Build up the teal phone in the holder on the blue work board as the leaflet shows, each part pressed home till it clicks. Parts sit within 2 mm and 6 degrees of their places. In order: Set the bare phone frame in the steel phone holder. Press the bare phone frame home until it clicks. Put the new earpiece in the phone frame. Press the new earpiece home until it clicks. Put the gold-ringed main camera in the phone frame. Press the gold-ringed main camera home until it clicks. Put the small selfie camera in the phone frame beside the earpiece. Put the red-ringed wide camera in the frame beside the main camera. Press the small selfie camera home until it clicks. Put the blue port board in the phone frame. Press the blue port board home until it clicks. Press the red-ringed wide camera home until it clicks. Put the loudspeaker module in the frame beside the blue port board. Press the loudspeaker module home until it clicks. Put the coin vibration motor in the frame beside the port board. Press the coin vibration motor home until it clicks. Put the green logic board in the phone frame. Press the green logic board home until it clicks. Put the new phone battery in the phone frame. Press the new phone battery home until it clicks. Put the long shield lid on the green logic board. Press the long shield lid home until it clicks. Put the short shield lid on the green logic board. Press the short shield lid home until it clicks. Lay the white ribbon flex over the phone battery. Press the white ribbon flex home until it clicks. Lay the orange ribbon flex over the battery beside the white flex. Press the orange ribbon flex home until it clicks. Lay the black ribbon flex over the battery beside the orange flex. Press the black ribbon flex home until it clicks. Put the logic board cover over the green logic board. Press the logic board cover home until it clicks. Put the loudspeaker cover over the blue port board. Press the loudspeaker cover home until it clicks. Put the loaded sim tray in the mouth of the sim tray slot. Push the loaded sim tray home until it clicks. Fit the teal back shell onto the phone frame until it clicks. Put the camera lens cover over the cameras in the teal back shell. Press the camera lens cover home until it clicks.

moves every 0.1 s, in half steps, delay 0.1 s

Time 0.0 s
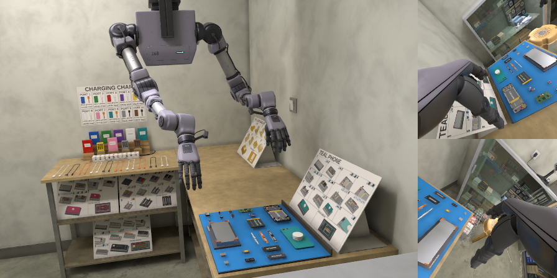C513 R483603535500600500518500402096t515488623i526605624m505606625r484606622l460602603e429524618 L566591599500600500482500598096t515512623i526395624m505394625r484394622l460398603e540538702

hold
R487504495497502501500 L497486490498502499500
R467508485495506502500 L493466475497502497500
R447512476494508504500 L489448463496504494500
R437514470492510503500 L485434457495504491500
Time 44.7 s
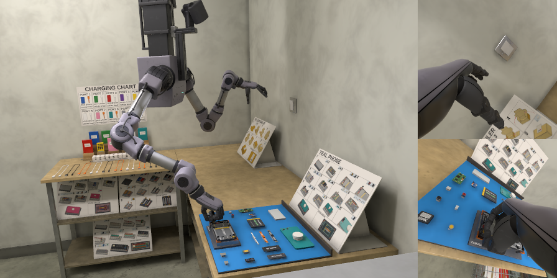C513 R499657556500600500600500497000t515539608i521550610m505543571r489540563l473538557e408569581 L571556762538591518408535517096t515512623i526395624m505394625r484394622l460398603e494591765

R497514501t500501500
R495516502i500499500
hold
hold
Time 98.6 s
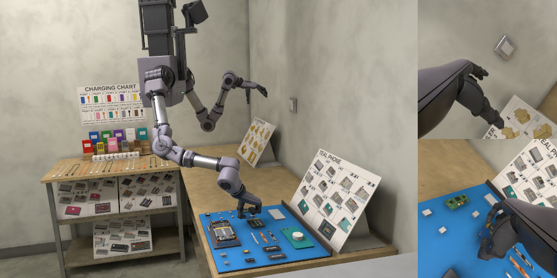C513 R536659568500600499589501546021t516521609i523570610m505543574r489540566l473537559e450586594 L571556762538591518408535517096t515512623i526395624m505394625r484394622l460398603e494591765

R508508507484486517500
R506508507484488519500t499501500
R503508503485492516500
R504508502489494511500
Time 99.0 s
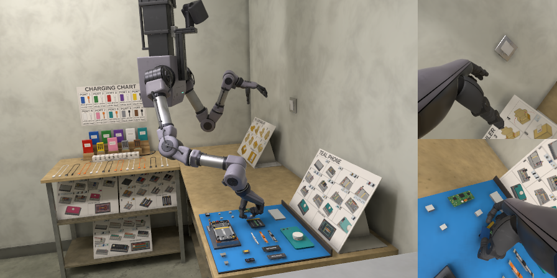C513 R537660569488598487583517553021t515521609i523570610m505543574r489540566l473537559e458588599 L571556762538591518408535517096t515512623i526395624m505394625r484394622l460398603e494591764

R500508500
R500506500
R498506499
R500506500
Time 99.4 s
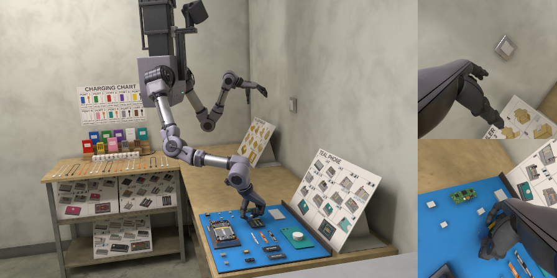C513 R537662569485598484582522554020t515522609i523570610m505543574r489540566l473537559e459588600 L571556762538591518408535517096t515512623i526395624m505394625r484394622l460398603e494591765

R502506501
R500506500
R500504500
hold
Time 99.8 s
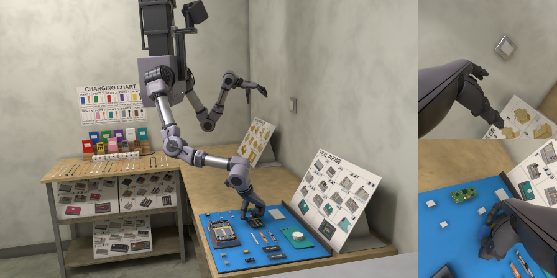C513 R537663569485598484582521553020t515522608i523570610m505543574r489540566l473537559e460588601 L571556762538591518408535517096t515512623i526395624m505394625r484394622l460398603e494591765

R500502500t501501500
Rt501499500i500502500
Rt500495501i500505500
Rt500494501
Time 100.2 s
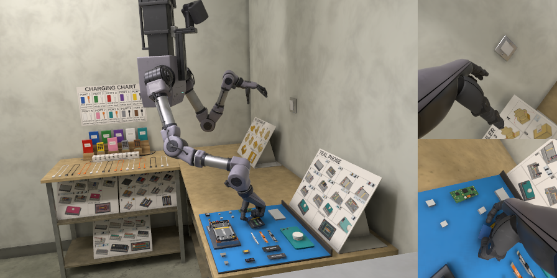C513 R537663568485598484582521553021t516521608i523572610m505543574r489540566l473537559e460588601 L571556762538591518408535517096t515512623i526395624m505394625r484394622l460398603e494591765

Rt500494500
Rt500499499
hold
hold
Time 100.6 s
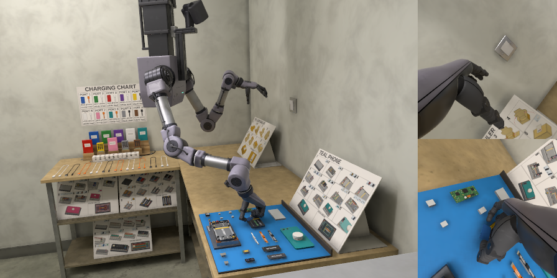C513 R537663569485598484582521553028t516517608i523575610m505543574r489540566l473537559e460588601 L571556762538591518408535517096t515512623i526395624m505394625r484394622l460398603e494591765

R500498500t500501500
R500494500
R498488499504500495500
R498484499511500489500
R499482497517500485500
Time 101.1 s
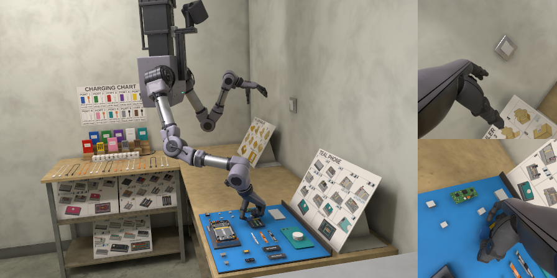C513 R537662569487598486582518554027t516517608i523575610m505543574r489540566l473537559e457588599 L571556762538591518408535517096t515512623i526395624m505394625r484394622l460398603e494591765

R499482497520500482500
R499486497517500485500
R499492497513500490500
R500496500507500494500
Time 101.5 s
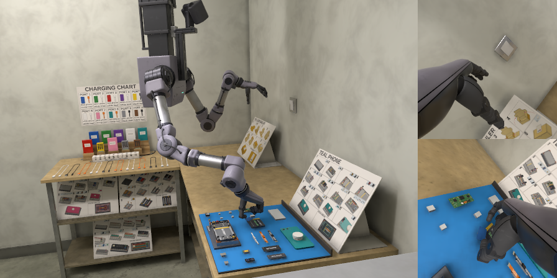C513 R537658569498600498583503555027t516517608i523575610m505543574r489540566l473537559e454585594 L571556761538591518408535517096t515512623i526395624m505394625r484394622l460398603e494591765

hold
hold
hold
hold
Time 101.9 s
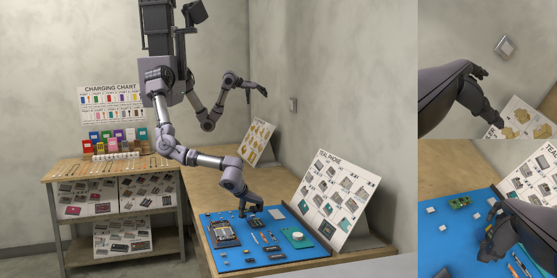C513 R537658569500600500583500555027t516517608i523575610m505543574r489540566l473537559e453585593 L571556762538591518408535517096t515512623i526395624m505394625r484394622l460398603e494591765

R489502500500506500500t500505500i500496500
R481504503500508500500t500508500i499493500
R478506506502506501500t500511500i499490500
R485506509i500495500
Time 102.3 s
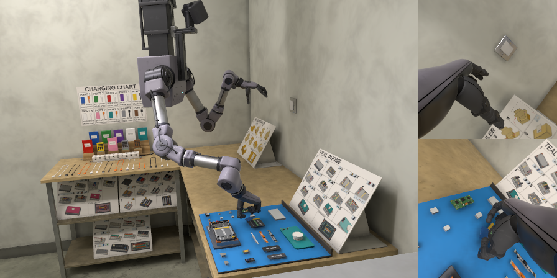C513 R534659570500600500585500552016t516525608i523568610m505543574r489540566l473537559e449586593 L571556762538591518408535517096t515512623i526395624m505394625r484394622l460398603e494591765

R490506509i500495500
R490512509t500496500i500498499m500500499
R493516506t500493500i500499500m500500501
R498516504t500498500i500499500m500500501
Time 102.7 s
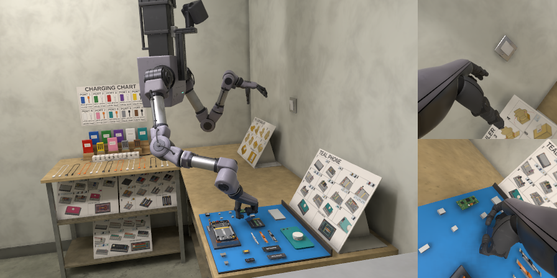C513 R532661571500600501586500552014t516525609i522564609m505543574r489540566l473537559e447586594 L571556762538591518408535517096t515512623i526395624m505394625r484394622l460398603e494591765

R501516503t500504500
R500516500
R500514500t500501499i500498499m500500499
R503508499t500502498i500496498m500500497r500500498l500501498
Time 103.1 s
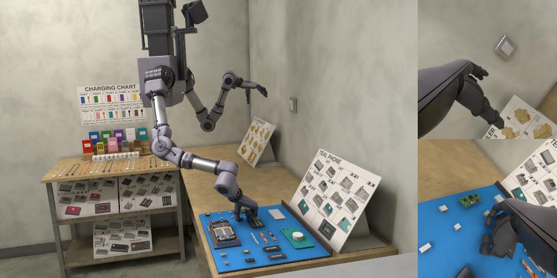C513 R532664571500600501586500552010t516528608i522563609m505543575r489540566l473537559e448587595 L571556762538591518408535517096t515512623i526395624m505394625r484394622l460398603e494591765

R503504497t500499500i500500501m500500499r500500501l500500501
R505502493t500502500i500499500r500500499l500500501
Rt500501501i500502501r500500501
R504500495m500500501
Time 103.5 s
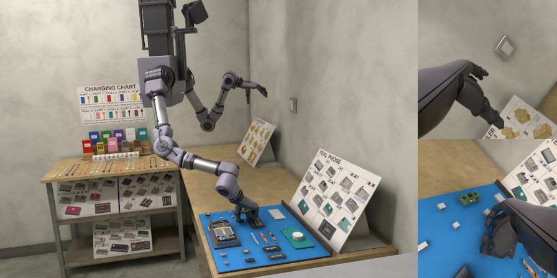C513 R533665571500600501586500552008t516529608i522562609m505543574r489540565l473538560e450587595 L571556762538591518408535517096t515512623i526395624m505394625r484394622l460398603e494591765

R503498497
R503492499i500501500
R501490498
R502492496
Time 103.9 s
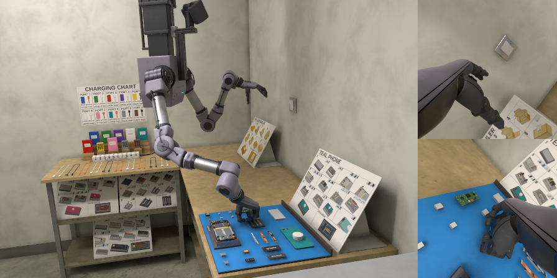C513 R533664570500600500586500552009t516530608i522563610m505543574r489540566l473538560e450586595 L571556762538591518408535517096t515512623i526395624m505394625r484394622l460398603e494591765

R504492495
R506492496
R503492497
R503494497
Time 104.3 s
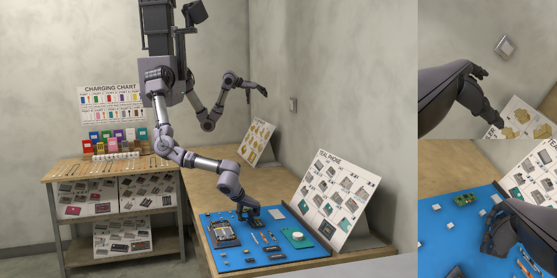C513 R534662569500600501586500552009t516530608i522563609m505543574r489540566l473538560e451586594 L571556762538591518408535517096t515512623i526395624m505394625r484394622l460398603e494591765

R504494495
R506494496
R504494495
R504496495
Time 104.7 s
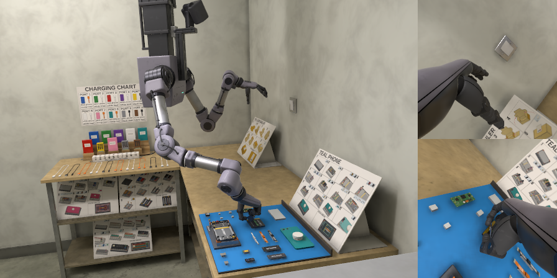C513 R535661568500600501586500552009t516530608i522563609m505543574r489540566l473538560e452585593 L571556762538591518408535517096t515512623i526395624m505394625r484394622l460398603e494591765

R504496495
R506496496
R506498496
R506500496
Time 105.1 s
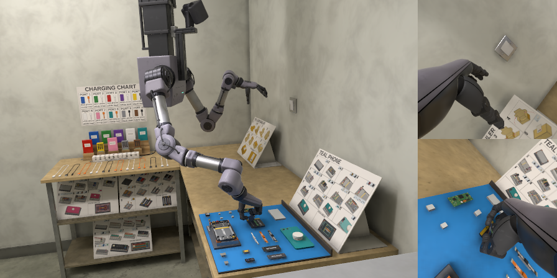C513 R536660567500600501586500552009t516530608i522563609m505543574r489540566l473538560e453585593 L571556762538591518408535517096t515512623i526395624m505394625r484394622l460398603e494591765

R504500495
R505498493
R507498494
R507498492
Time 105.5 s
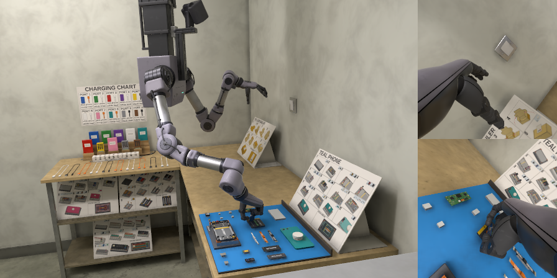C513 R537660566500600501586500552009t516530608i522563609m505543574r489540566l473538560e455584593 L571556762538591518408535517096t515512623i526395624m505394625r484394622l460398603e494591765

R507500494
R507500492
R507500494
R507498494
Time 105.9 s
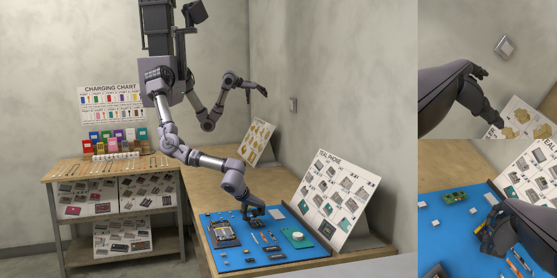C513 R539660565500600501586500552009t516530608i522563609m505543574r489540566l473538560e458584592 L571556762538591518408535517096t515512623i526395624m505394625r484394622l460398603e494591765

hold
hold
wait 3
R503502499t500496500i501503500
R505502498t500493500i501507500
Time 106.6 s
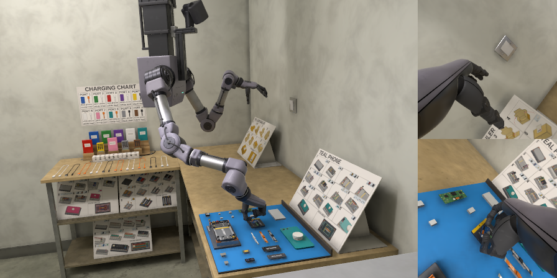C513 R539660564500600501586500552009t516530608i522564609m505543574r489540566l473538560e459583592 L571556762538591518408535517096t515512623i526395624m505394625r484394622l460398603e494591765

R508502497498502499500
R505502498
R503502499
R503502499
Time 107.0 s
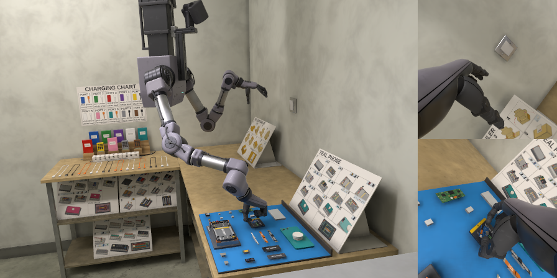C513 R541660564500600500586500551019t516523608i523570610m505543574r489540566l473538560e460583593 L571556762538591518408535517096t515512623i526395624m505394625r484394622l460398603e494591765

R503504499
R500508500
R500510500
R500508500
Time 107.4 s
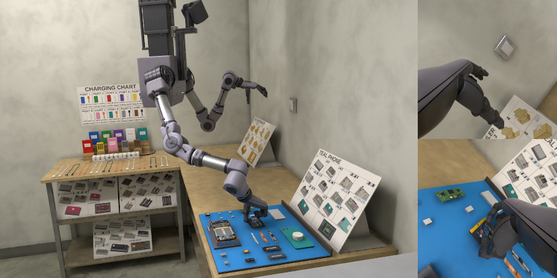C513 R541662564500600500586500551019t516523608i523570610m505543574r489540566l473538560e462583593 L571556762538591518408535517096t515512623i526395624m505394625r484394622l460398603e494591765

R500506500
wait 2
Rt500502500i500499500
Rt500505500i500495500
hold
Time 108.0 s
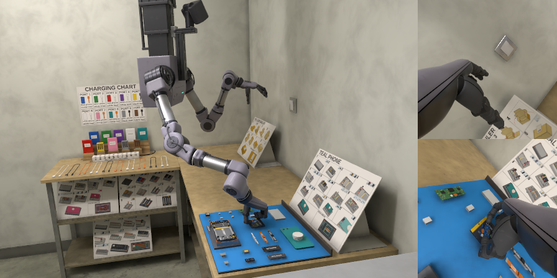C513 R541662564500600500586500551018t516524608i523570609m505543574r489540566l473538560e462583593 L571556762538591518408535517096t515512623i526395624m505394625r484394622l460398603e494591765

Ri500496500
Ri500496500
Rt500498500i500499500
Rt500500499i500497499m500500497r500500497l500500498
Rt500501499
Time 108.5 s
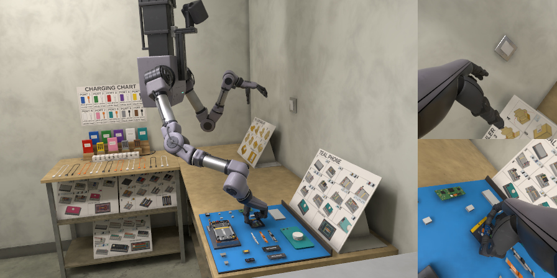C513 R541662564500600500586500551013t516526608i523565609m505543574r489540566l473538560e462583593 L571556762538591518408535517096t515512623i526395624m505394625r484394622l460398603e494591765

Rt500503499i500496499m500500497r500500497l500500497
Rm500500497r500500497
Rm500500497l500500498
R500498500m500500497r500500497l500500498
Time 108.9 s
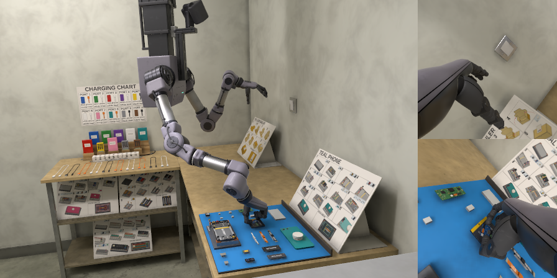C513 R541662564500600500586500551014t516526608i523565609m505544570r489540561l473538556e462583593 L571556762538591518408535517096t515512623i526395624m505394625r484394622l460398603e494591765

R500494500m500500497r500501498l500500498
R500492500
R500490500
R500486500m500501499r500501499l500501499
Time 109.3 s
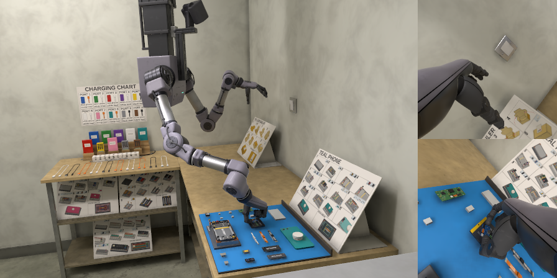C513 R541661564500600500586500551013t515526608i523565610m505544566r488541559l473538554e461583593 L571556762538591518408535517096t515512623i526395624m505394625r484394622l460398603e494591765

R501484498
R498482495
R494478493502502501500
R487472484502506501500
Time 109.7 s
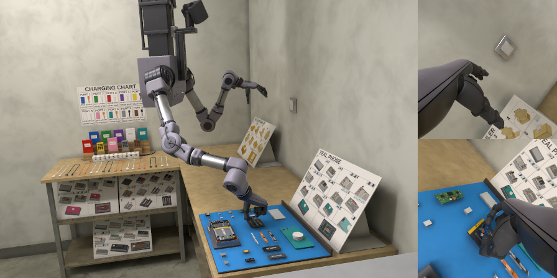C513 R540658563500600500586500551014t515526608i523565610m505544566r488542558l473539553e458583591 L571556762538591518408535517096t515512623i526395624m505394625r484394622l460398603e494591765

R478470469503510499500
R465474453503518499500
R458478444502524501500
R451484435504530502500
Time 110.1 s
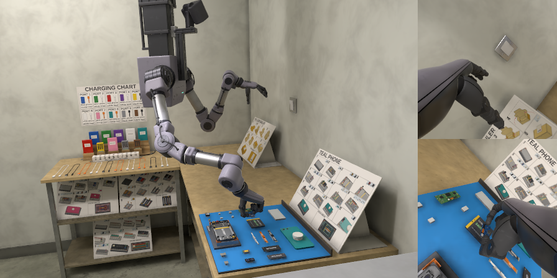C513 R535652556500600501591499542014t515526608i523565610m505544566r488542558l473539553e448580585 L571556762538591518408535517096t515512623i526395624m505394625r484394622l460398603e494591765

R447490429504532500500
R442496425504534500500
R442500425506536502500
R447508429504534502500
